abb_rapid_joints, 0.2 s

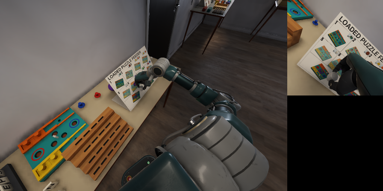R joints 6 57 -6 115 61 -67 -4, 481 -281 169, 1 -1 -100, 89 46 0, 10, tips 15 29 124, 16 64 125, 7 45 63, -10 43 56, -22 42 51. Torso joints 760. Base. Head -34 54. Camera 112 -47 691, 48 -33 -82, -57 -82 0
MoveAbsJ [6.4,56.8,-5.8,114.6,61.2,-67.5,-3.8], vmax, fine, tool0;
g_MoveTo 10.2;
Set_thumb [15.0,29.4,124.0];
Set_index [15.6,64.1,125.4];
Set_middle [6.8,45.2,62.6];
Set_ring [-10.0,43.1,55.8];
Set_little [-21.9,41.7,51.1];
Set_torso [760.2];
Set_base [0.0,0.0,0.0];
Set_head [-34.5,54.5];

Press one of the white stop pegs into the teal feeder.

MoveAbsJ [13.5,53.8,-12.5,117.1,62.1,-71.4,-5.0], vmax, fine, tool0;
g_MoveTo 0.0;
Set_thumb [15.9,40.7,121.2];
Set_index [16.8,53.2,122.4];
Set_middle [6.8,45.3,62.5];
Set_ring [-10.1,43.4,55.5];
Set_little [-21.5,41.7,51.3];
Set_head [-34.4,54.5];
